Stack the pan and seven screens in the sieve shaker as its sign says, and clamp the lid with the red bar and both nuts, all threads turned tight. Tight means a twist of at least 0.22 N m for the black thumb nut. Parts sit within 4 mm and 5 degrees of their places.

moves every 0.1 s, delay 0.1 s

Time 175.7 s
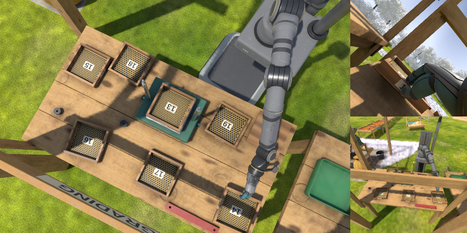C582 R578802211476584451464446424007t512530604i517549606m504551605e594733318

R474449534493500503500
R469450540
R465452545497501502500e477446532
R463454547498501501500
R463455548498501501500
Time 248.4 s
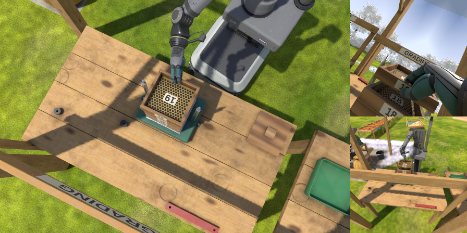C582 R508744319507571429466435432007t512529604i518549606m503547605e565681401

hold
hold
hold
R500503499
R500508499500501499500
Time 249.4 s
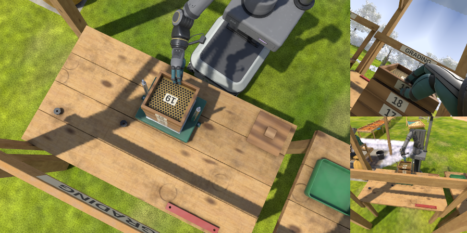C582 R509749320508572431464438431007t512529604i518549606m503547605e564682401

R499500499515500493500
R498499497
R498499496t500510497i500491497m500496498
Rt500503499i500497499m500499499
Rt500499500i500501500m500501500
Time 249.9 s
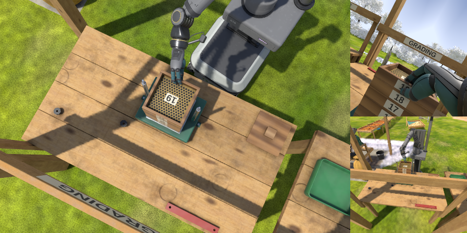C582 R509750320513581442460451423007t513529604i518549606m503547605e566681401

Rt500499500i500502500
Rt500499500i500502500m500502500
Rt500498500i500502500m500503500
Rt500495500i500506500m500507500
Rt500493500m500508500
Rt500495500m500506500
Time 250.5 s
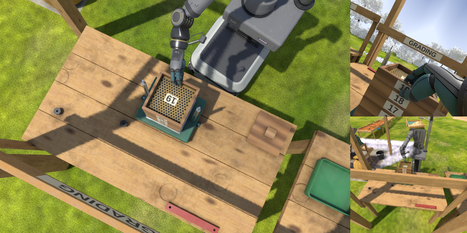C582 R509750320513581442460451423014t513525604i518553606m503551606e566681400

Rt500499500
Ri500500499
hold
Rt500501500
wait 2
R499496500t500498500i500503500m500502500
R499492500t500497500m500503500
R499482500501501500500t500492500i500508500m500508500
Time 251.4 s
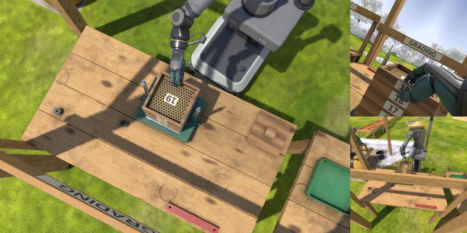C582 R509749320513580442460451423024t513521604i518557605m503558606e566680401

R500472500503502501500t500487500i500513500m500513500
R502460499505503503500t500486500i500514500m500514500
R504453498507504505500
R511455495508504506500
R519464493510505507500
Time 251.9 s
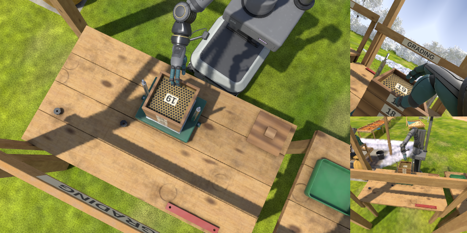C582 R510738320509583446459453422053t512507605i518572605m503572606e573677403

R532482489510505507500
R543500486510505507500
R552516483510505507500
R557526481510505507500
R560531480510504507500
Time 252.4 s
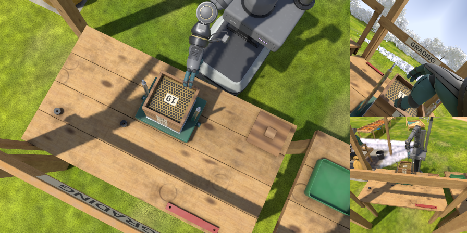C582 R522732316497590457458460419056t512505605i518574605m503574606e586673408

R561534480510504507500
R561535480510503507500
R560535480510503507500
R559536479510503507500
R558538478509503506500
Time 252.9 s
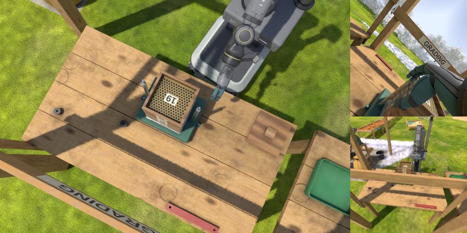C582 R547745307486595471457468416056t512505605i518574605m503574606e591672407

R557539477508503506500
R555539475508503506500
R554540474508502506500
R553541474507502505500
R553541474507502505500
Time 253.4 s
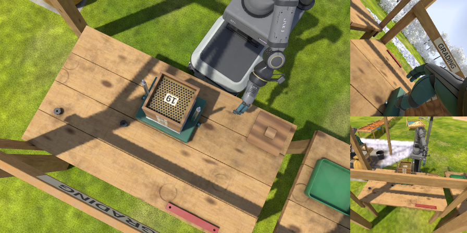C582 R572763297476596485456475414056t512505605i518574605m503574606e587678389

R554541474507502505500
R554541474507502505500
R554542474507501505500
R553542474508501506500
R552542475508501507500
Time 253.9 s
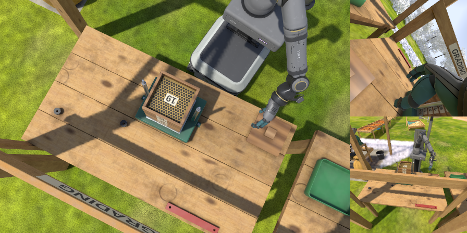C582 R594780286469595495455481413056t512505605i518574605m503574606e592694367

R549544476509501507500
R544544479509501507500
R535542484509501506500
R526537488507501506500
R515528493505501504500
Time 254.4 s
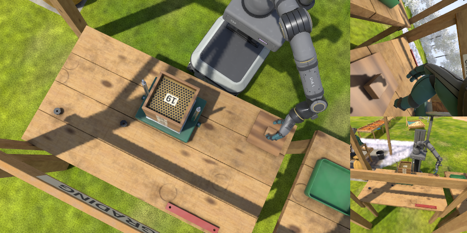C582 R611796278460592507455488412056t512505605i518574605m503574606e603713355

R507520496
hold
R500505500
hold
hold
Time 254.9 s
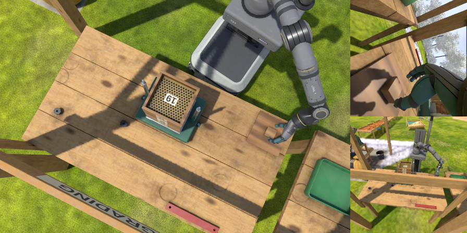C582 R615804276457590512454490412056t512505605i518574605m503574606e608724353

hold
hold
R499503500
R499508500
R498516500
R498520501500500501500t500503500i500496500m500497500
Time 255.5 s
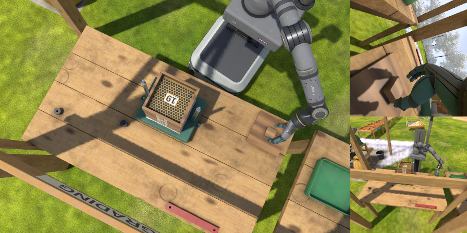C582 R615806276457590512454490412056t512505605i518574605m503574606e609726352

R498519501t500506500i500494500m500495500
R499514500i500494500
R500509500t500505500i500494500m500495500
Rt500504500i500495500m500494500
Rt500499500i500495500
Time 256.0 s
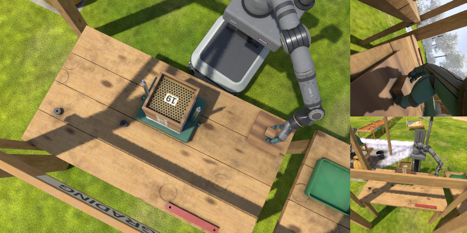C582 R615812276456589512454489412045t512510605i518566605m503568606e610730352

R499500501i500500501m500494499
Rt501504500i500498500m500499499
Rt501511499i500496499m500499499
Rt501517498i500492498m501498499
R499499500t501515498m501496499
Rt501514498i499491499m500494499
